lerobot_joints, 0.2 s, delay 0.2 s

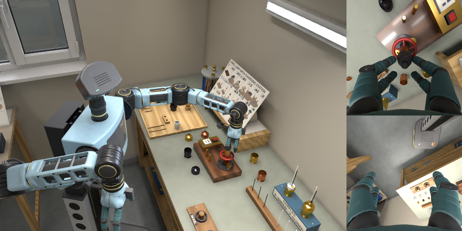R joints 38 134 -9 116 -43 102 103, 271 -390 424, 0 0 -100, 0 100 0, 112, tips 19 -66 131, 19 66 131, -19 66 131, -19 -66 131. L joints 88 32 -86 56 -93 92 106, 608 258 177, 0 0 -100, 13 99 0, 31, tips 19 24 131, 19 -24 131, -19 -23 131, -19 23 131. Torso joints 767. Base. Camera 531 -869 1175, -16 79 -59, 98 20 0
{"right_j1.pos": 37.6, "right_j2.pos": 133.5, "right_j3.pos": -9.1, "right_j4.pos": 116.4, "right_j5.pos": -42.8, "right_j6.pos": 102.4, "right_j7.pos": 103.2, "right_grip.pos": 100, "right_thumb_x.pos": 18.6, "right_thumb_y.pos": -65.9, "right_thumb_z.pos": 131.2, "right_index_x.pos": 18.6, "right_index_y.pos": 65.7, "right_index_z.pos": 131.2, "right_middle_x.pos": -18.6, "right_middle_y.pos": 65.7, "right_middle_z.pos": 131.2, "right_ring_x.pos": -18.6, "right_ring_y.pos": -65.7, "right_ring_z.pos": 131.2, "left_j1.pos": 88.3, "left_j2.pos": 31.8, "left_j3.pos": -85.8, "left_j4.pos": 55.8, "left_j5.pos": -92.8, "left_j6.pos": 91.8, "left_j7.pos": 106.3, "left_grip.pos": 28, "left_thumb_x.pos": 18.7, "left_thumb_y.pos": 23.6, "left_thumb_z.pos": 130.9, "left_index_x.pos": 18.6, "left_index_y.pos": -23.8, "left_index_z.pos": 131.2, "left_middle_x.pos": -18.6, "left_middle_y.pos": -23.5, "left_middle_z.pos": 130.6, "left_ring_x.pos": -18.6, "left_ring_y.pos": 23.2, "left_ring_z.pos": 130.7, "t1.pos": 767.4, "forward.pos": 0.0, "left.pos": 0.0, "turn_left.pos": 0.0}

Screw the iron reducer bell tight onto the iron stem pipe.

{"right_j1.pos": 37.6, "right_j2.pos": 133.5, "right_j3.pos": -9.1, "right_j4.pos": 116.3, "right_j5.pos": -42.8, "right_j6.pos": 102.4, "right_j7.pos": 103.2, "right_grip.pos": 100, "right_thumb_x.pos": 18.6, "right_thumb_y.pos": -65.8, "right_thumb_z.pos": 131.2, "right_index_x.pos": 18.6, "right_index_y.pos": 65.7, "right_index_z.pos": 131.2, "right_middle_x.pos": -18.6, "right_middle_y.pos": 65.7, "right_middle_z.pos": 131.2, "right_ring_x.pos": -18.6, "right_ring_y.pos": -65.7, "right_ring_z.pos": 131.2, "left_j1.pos": 88.3, "left_j2.pos": 31.8, "left_j3.pos": -85.9, "left_j4.pos": 55.8, "left_j5.pos": -92.8, "left_j6.pos": 91.9, "left_j7.pos": 105.7, "left_grip.pos": 20, "left_thumb_x.pos": 18.7, "left_thumb_y.pos": 18.7, "left_thumb_z.pos": 130.9, "left_index_x.pos": 18.6, "left_index_y.pos": -18.8, "left_index_z.pos": 131.2, "left_middle_x.pos": -18.6, "left_middle_y.pos": -19.5, "left_middle_z.pos": 130.6, "left_ring_x.pos": -18.6, "left_ring_y.pos": 19.2, "left_ring_z.pos": 130.8, "t1.pos": 767.4, "forward.pos": 0.1, "left.pos": 0.1, "turn_left.pos": 0.0}
